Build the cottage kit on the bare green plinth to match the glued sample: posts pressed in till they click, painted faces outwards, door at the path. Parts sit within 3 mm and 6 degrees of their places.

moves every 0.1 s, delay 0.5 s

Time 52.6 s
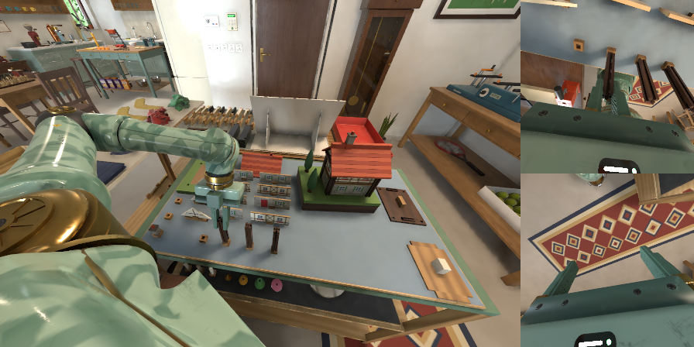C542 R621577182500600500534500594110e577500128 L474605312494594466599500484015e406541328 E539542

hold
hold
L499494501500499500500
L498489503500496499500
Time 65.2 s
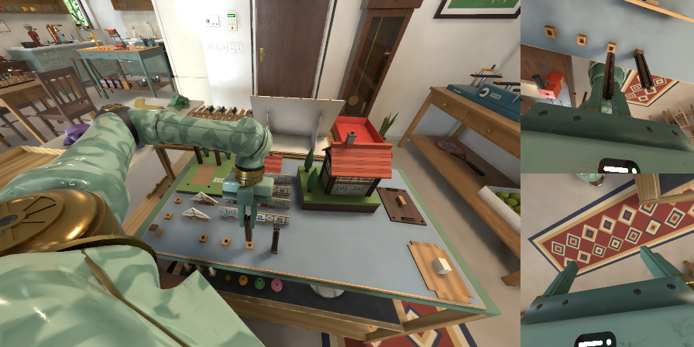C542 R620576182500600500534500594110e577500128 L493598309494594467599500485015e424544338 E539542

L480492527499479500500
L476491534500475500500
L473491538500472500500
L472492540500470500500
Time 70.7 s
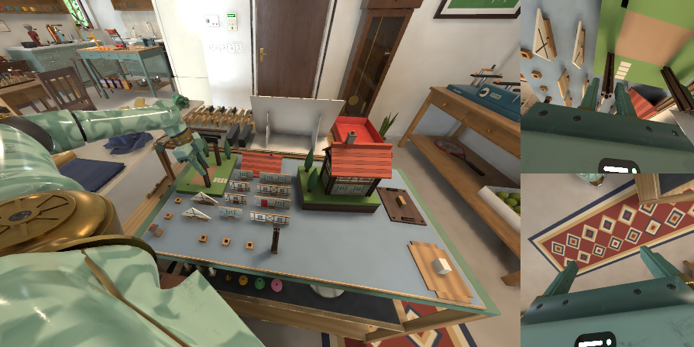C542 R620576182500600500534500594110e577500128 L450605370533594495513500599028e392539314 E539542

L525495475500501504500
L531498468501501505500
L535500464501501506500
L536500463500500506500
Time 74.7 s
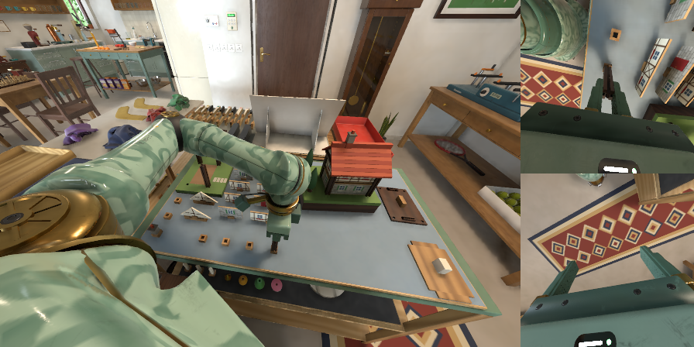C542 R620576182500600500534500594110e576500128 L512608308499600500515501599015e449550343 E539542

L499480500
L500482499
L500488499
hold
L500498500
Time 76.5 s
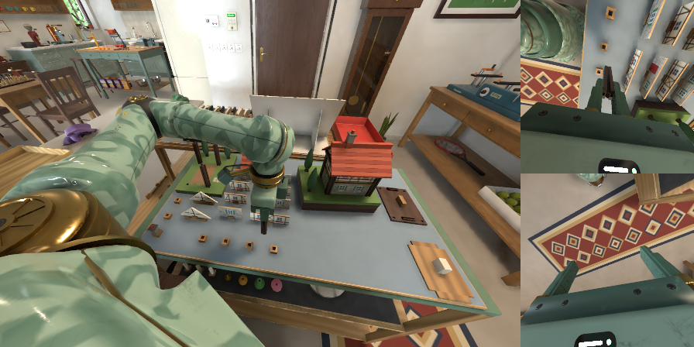C542 R620576182500600500534500594110e576500128 L502594315500600499515501599015e434541341 E539542

L457493534
L457495534
L456497534
L457499533
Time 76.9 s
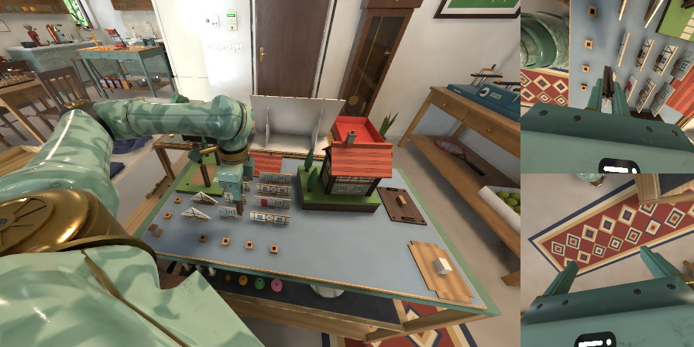C542 R620576182500600500534500594110e576500128 L484590329500600499515501599015e412540331 E539542

L457502533
L457506534501499500500
L457509534
L458510533
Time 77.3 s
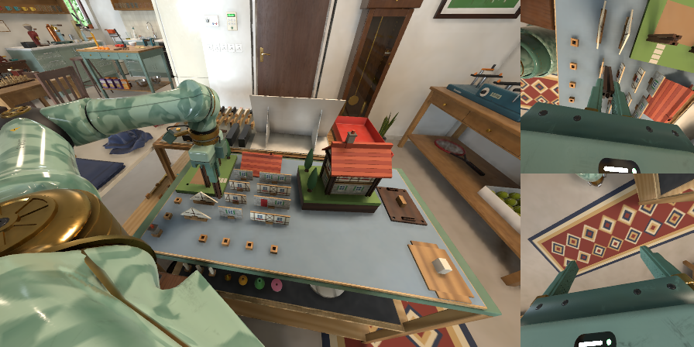C542 R620576182500600500534500594110e576500128 L465588344500600499515501599015e398539320 E539542

L460512532
L467518526
L476523519501499501500
L487521510
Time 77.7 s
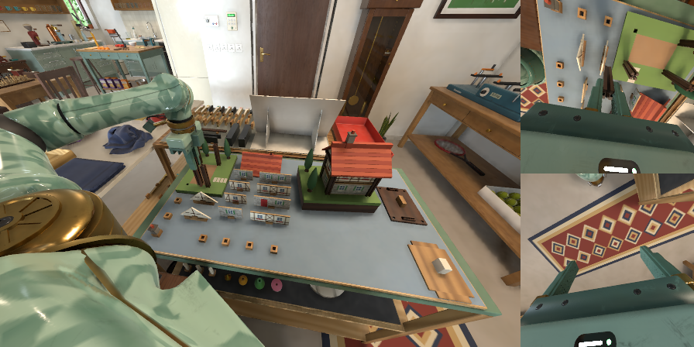C542 R620576182500600500534500594110e576500128 L447589358500600499514501599015e391538312 E539542

L496515504
L500508501
hold
hold
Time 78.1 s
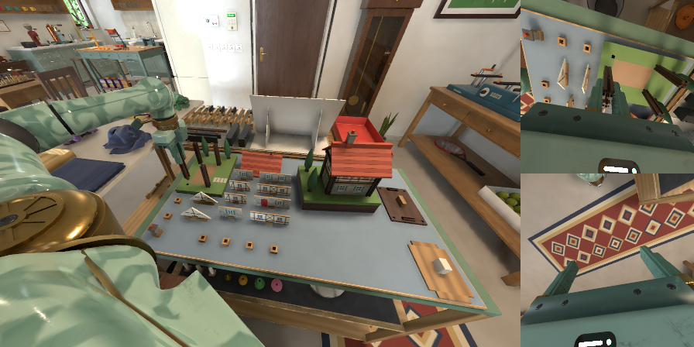C542 R620576182500600500534500594110e576500128 L430594370500600499514501599015e390538310 E539542

L500500500
hold
hold
hold
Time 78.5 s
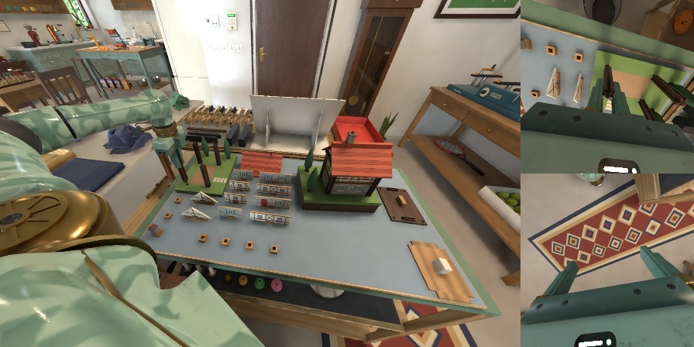C542 R620576182500600500534500594110e576500128 L427601373499600500513500599015e390538311 E539542

L501500500
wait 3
L499503499
L499505499
L499506500500501500500
L500506500
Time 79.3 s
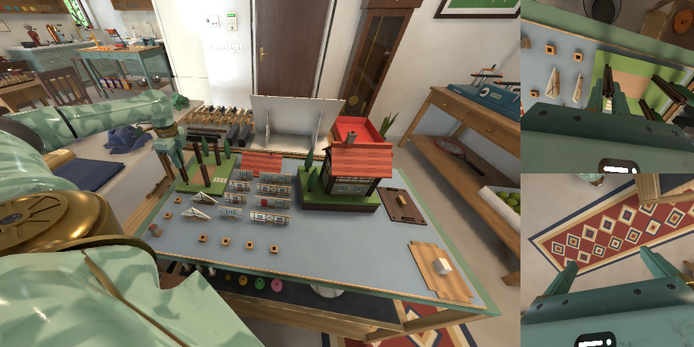C542 R620576182500600500534500594110e576500128 L427601373499600500513500599015e390538311 E539542

L500506500
L500506500
L499506500
L499506500
L500506500
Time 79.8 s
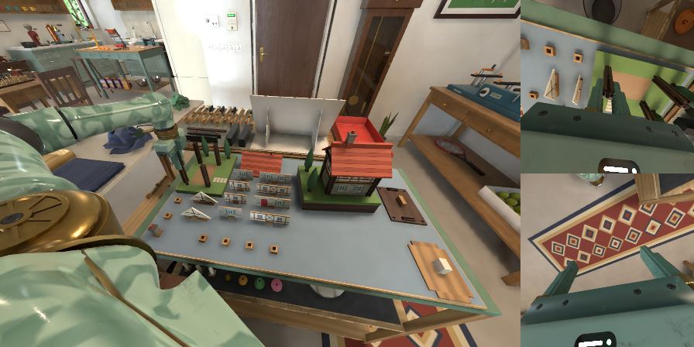C542 R620576182500600500534500594110e576500128 L427603373499600500514500599015e391538311 E539542

L500506500
hold
hold
L500503500
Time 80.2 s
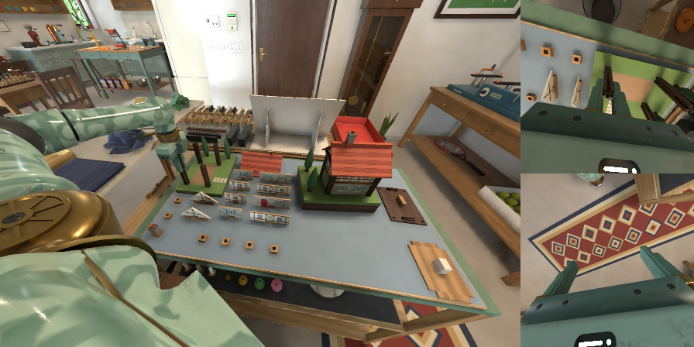C542 R620576182500600500534500594110e576500128 L427606373499600500514500599015e391539312 E539542

L500500500
hold
L500499500
hold
hold
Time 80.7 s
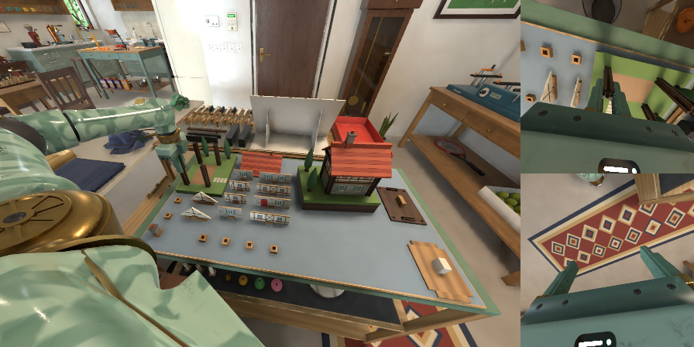C542 R620576182500600500534500594110e576500128 L427607374499600500514500599015e391539312 E539542

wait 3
L499498500
hold
hold
L500498500500500500514
L500498500500500500513
hold
hold
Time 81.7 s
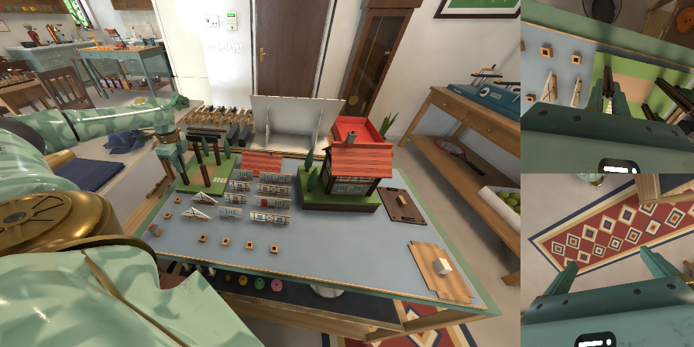C542 R620576182500600500534500594110e576500128 L427607373500600500514500599015e391539312 E539542

hold
L500494499
L500486499
L500476500
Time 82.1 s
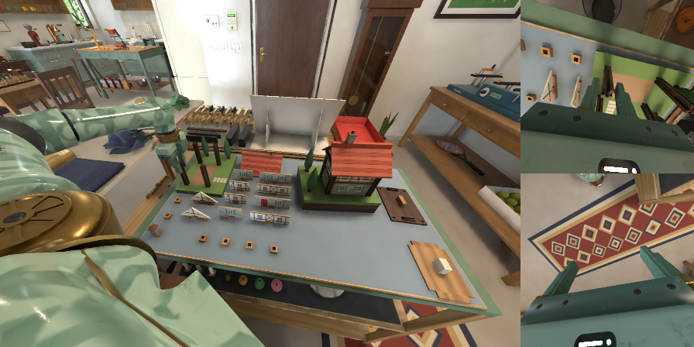C542 R620576182500600500534500594110e576500128 L427606373500600500514500599028e391539312 E539542

L502470500
L510474502
L521483504500500500504
L536491508
L547496510
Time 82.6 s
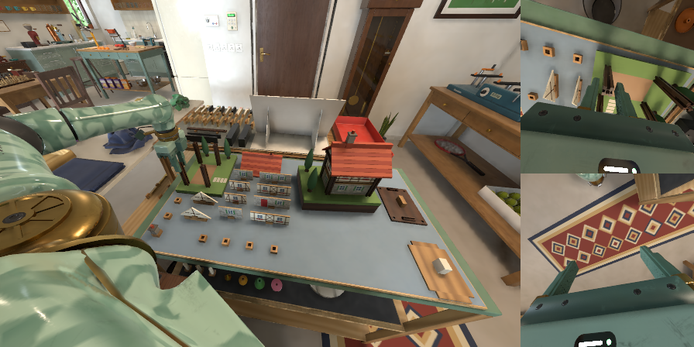C542 R620576182500600500534500594110e576500128 L427603373500600500514500599028e390538311 E539542

L552503511500501500497
L552511511e531504529
L550518510e532503526
L549523510e534505524
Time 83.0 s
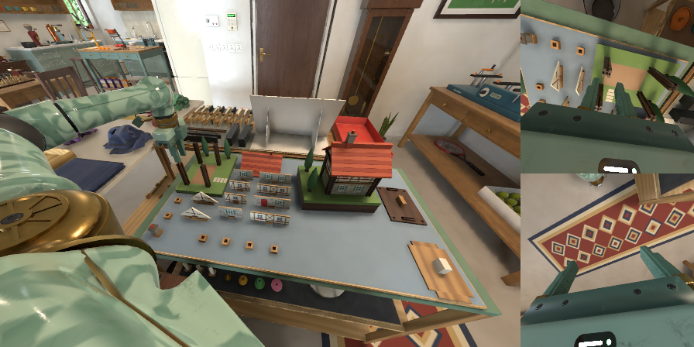C542 R620576182500600500534500594110e576500128 L431593374500600500514500599032e392538313 E539542

L548526510e535508522
L547525510500501499500
L543524510
L536522508
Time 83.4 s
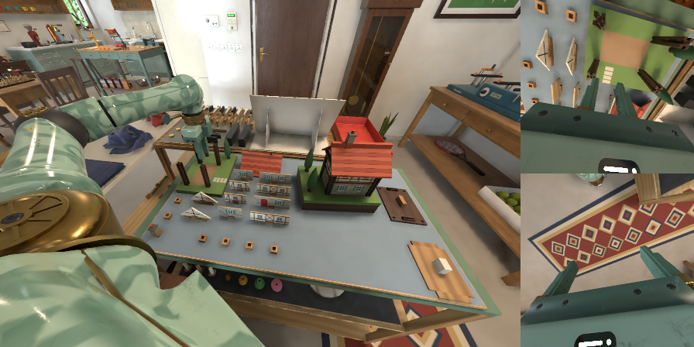C542 R620576182500600500534500594110e576500128 L452595379499600500514500599029e404541325 E539542

L522518504
L509514502
L502508501
hold
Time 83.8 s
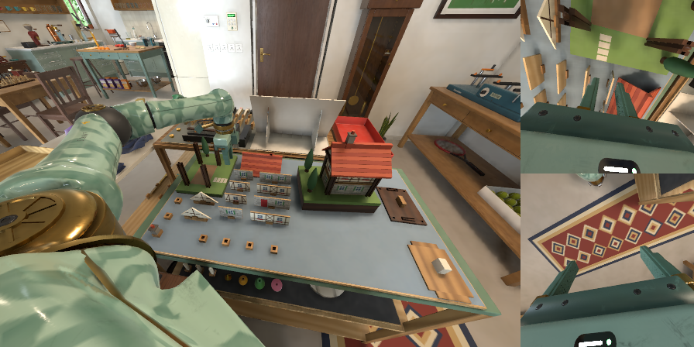C542 R620576182500600500534500594110e577500128 L473605383499600499515501599029e419543335 E539542

hold
hold
hold
hold
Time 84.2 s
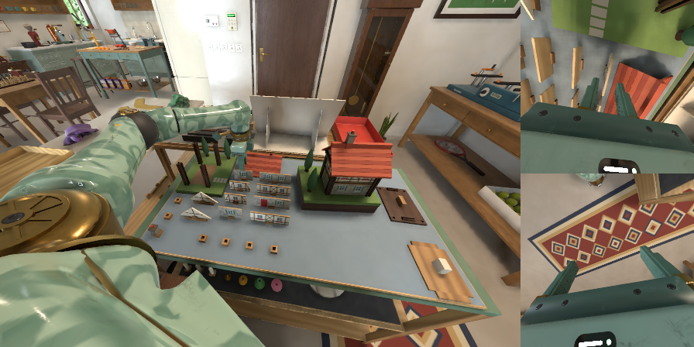C542 R620576182500600500534500594110e576500128 L483613386500600499515501599029e429547339 E539542

L499500500
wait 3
L499503499
L499508499500500500494
L499514499
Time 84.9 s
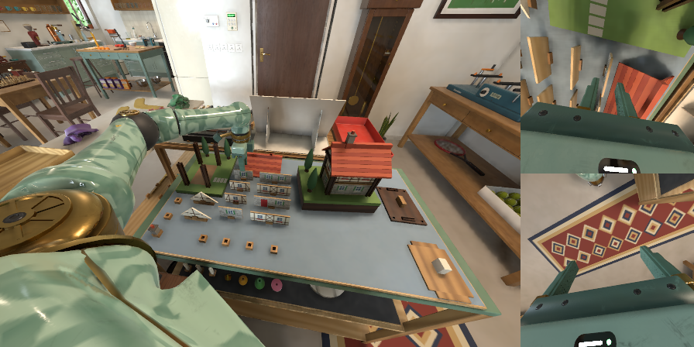C542 R620576182500600500534500594110e577500128 L483614386500600500515500599029e429548339 E539542

L500518499500500500497
L500516499
L500511500
hold
hold
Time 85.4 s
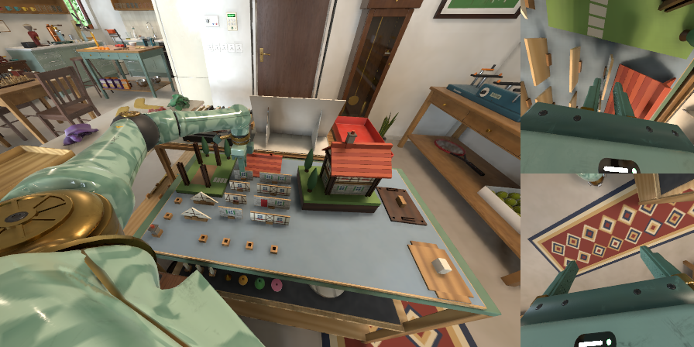C542 R620576182500600500534500594110e577500128 L483616386500600500515500599023e429548339 E539542

hold
L500500499501500500480
hold
hold
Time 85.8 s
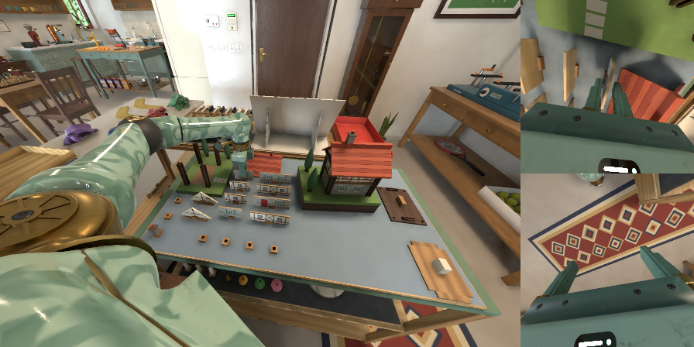C542 R620576182500600500534500594110e577500128 L483623385500600500515500599020e430551339 E539542

hold
L499498500
L499494500
L500488500
L500482500
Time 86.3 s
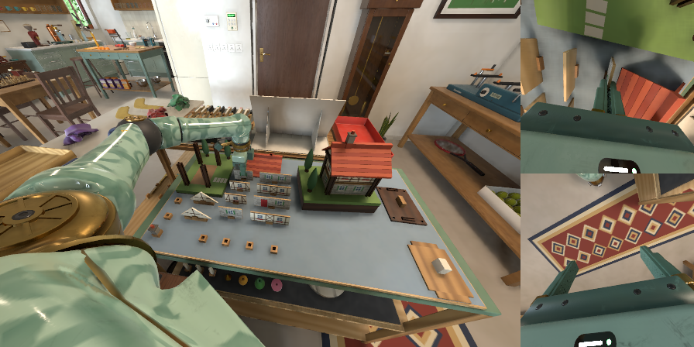C542 R620576182500600500534500594110e577500128 L483623385500600501515499599003e430551339 E539542

L500482500
L499486500499500500500
L499492500
hold
L500499499
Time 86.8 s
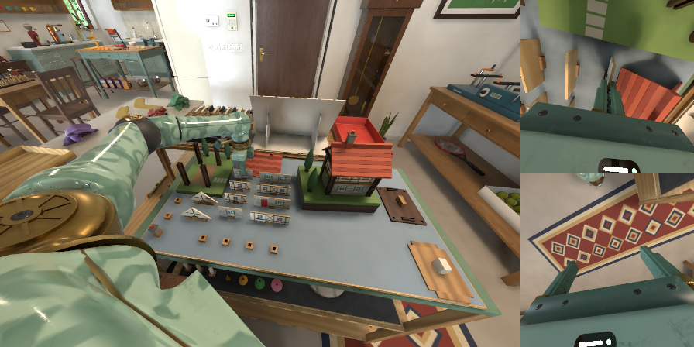C542 R620576182500600500534500594110e577500128 L483620385500600501515499599003e429550339 E539542

hold
hold
L500493500
L499486500500499500500
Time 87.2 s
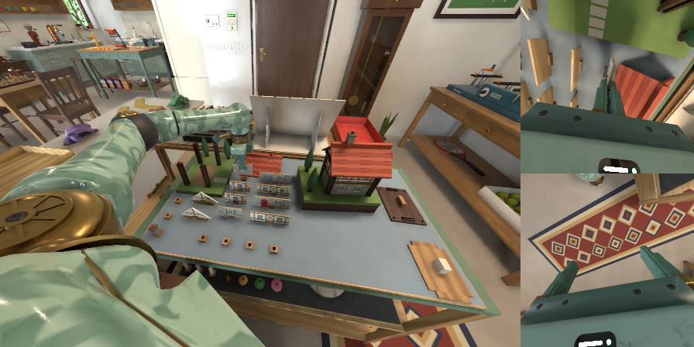C542 R620576182500600500534500594110e577500128 L483614385500600500515500599003e428548339 E539542

L497474501500494500500
L495466502500488500500
L491466505500479500500
L487472507500471500500
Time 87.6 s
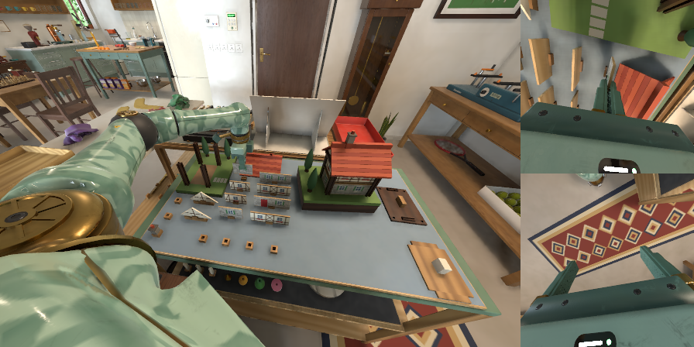C542 R620576182500600500534500594110e577500128 L483614385500600500515500599003e428548339 E539542

L485479508500467500500
L484485508499466500500
L484487508499466500500e496490498
L485488507500466500500
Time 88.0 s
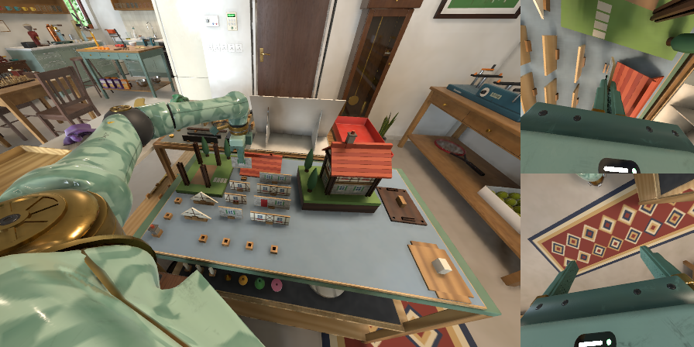C542 R620576182500600500534500594110e577500128 L482604386500600500506500600003e427544339 E539542

L485488507500466500500
L484489507500466500500
L484490508500466500500
L484491508500466500500
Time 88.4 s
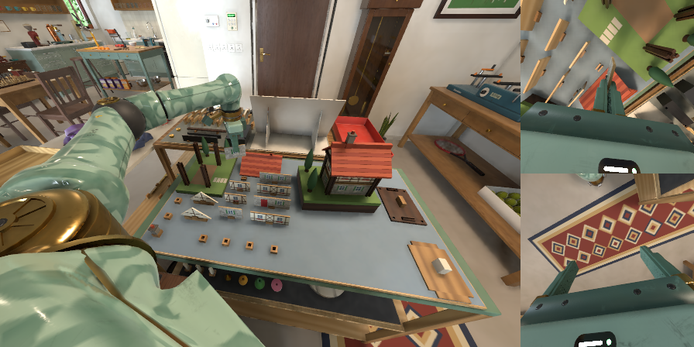C542 R620576182500600500534500594110e577500128 L476594389500600500461500592003e425540338 E539542

L485492508500466500500
L485493508500466500500
L485494508500467500500
L485496507500467500500
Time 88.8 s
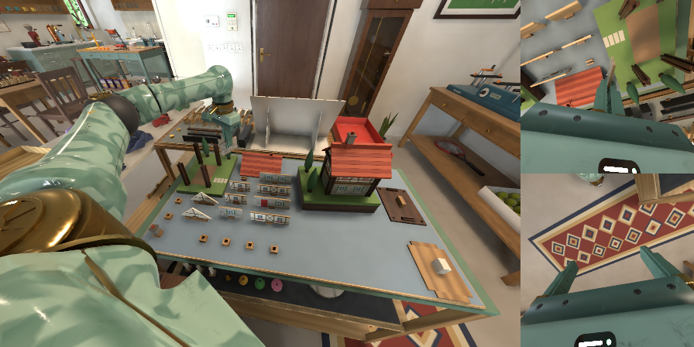C542 R620577182500600500534500594110e577500128 L470590393500600500421500561003e423537337 E539542

L485497507500466500500
L485497508501466500500
L485498508501466500500
L484500507500466500500
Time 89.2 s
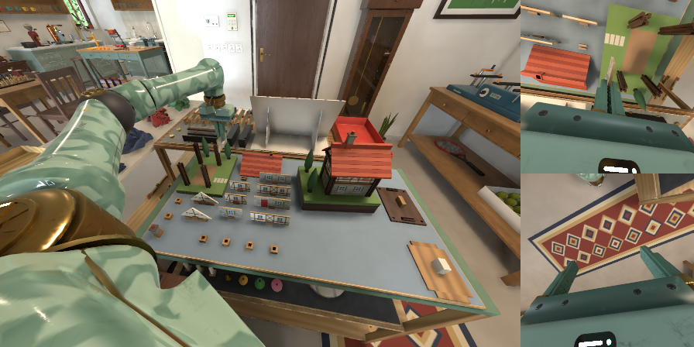C542 R620577182500600500534500594110e577500128 L463587396500600500401500514003e422536337 E539542

L484500507500466500500
L485500508500466500500e501495500
L485500508500466500500
L485500508500467500500
